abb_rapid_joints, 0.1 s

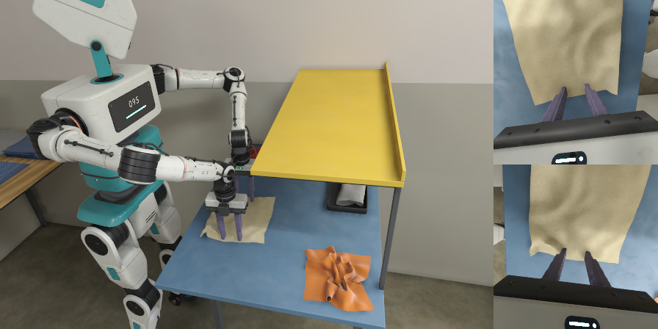R joints 88 8 -122 84 91 -58 -23, 437 -26 14, 0 0 -100, 99 17 0, 46. L joints 79 42 -110 106 73 -66 -12, 401 188 14, 0 0 -100, -99 -16 0, 44. Torso joints 408. Base. Camera 887 -815 841, -36 77 -52, 92 37 -9
T_ROB_R: MoveAbsJ [88.1,7.9,-122.2,84.2,91.4,-57.7,-23.1], vmax, fine, tool0;
T_ROB_R: g_MoveTo 46.0;
T_ROB_L: MoveAbsJ [78.5,42.0,-110.1,105.8,73.1,-66.4,-11.6], vmax, fine, tool0;
T_ROB_L: g_MoveTo 44.5;
Set_torso [408.5];
Set_base [0.0,0.0,0.0];

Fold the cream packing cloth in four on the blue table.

T_ROB_R: MoveAbsJ [87.8,7.8,-122.4,84.0,91.1,-57.4,-23.1], vmax, fine, tool0;
T_ROB_R: g_MoveTo 41.1;
T_ROB_L: MoveAbsJ [78.2,42.0,-110.3,105.6,72.8,-66.0,-11.7], vmax, fine, tool0;
T_ROB_L: g_MoveTo 41.5;
Set_base [0.1,-0.1,0.0];
